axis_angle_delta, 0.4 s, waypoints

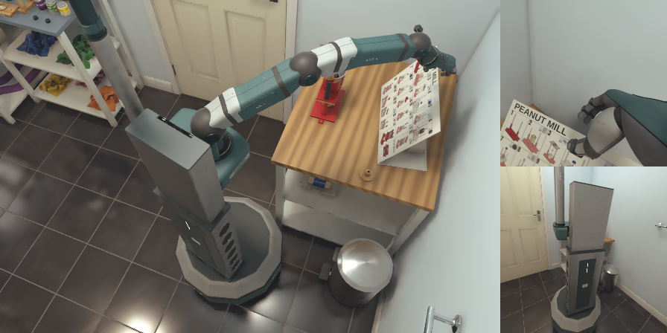R 711 -487 1108, 38 15 -91, 38 -92 0, 40, tips 15 19 124, 24 74 125, 6 75 125. Base. Camera -421 -572 2125, 38 34 -86, 58 -81 -6

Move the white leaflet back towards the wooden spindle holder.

position: -1.4 1.1 1.3; rotation: 0.52 0.80 0.30 0.2; thumb: 0.0 0.0 0.0; index: 0.0 0.0 0.0; middle: 0.0 0.0 0.0
base: 0.0 0.0 0.0
